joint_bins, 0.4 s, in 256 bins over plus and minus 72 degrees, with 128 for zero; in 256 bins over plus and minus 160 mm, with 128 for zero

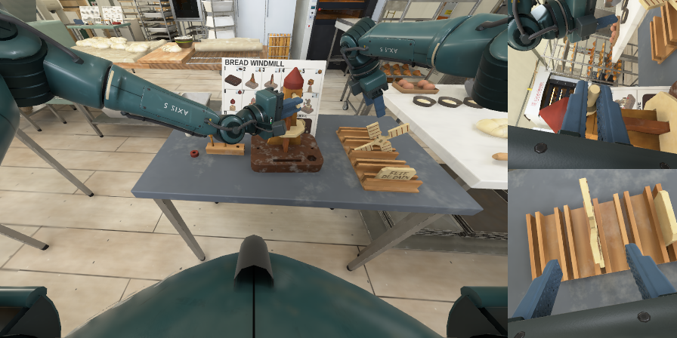R joints 112 20 -129 46 -88 97 109, 614 -375 205, -3 -59 -81, -100 5 0, 68. L joints 112 15 -127 100 -42 -36 -116, 550 -114 241, 57 -82 0, 2 1 -100, 11. Torso joints 379. Base. Head 0 46. Camera 110 0 448, 69 0 -72, 0 -100 0

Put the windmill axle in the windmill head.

128 128 128 128 128 128 128 157 126 128 129 124 125 131 130 23 128 128 128 128 128 128
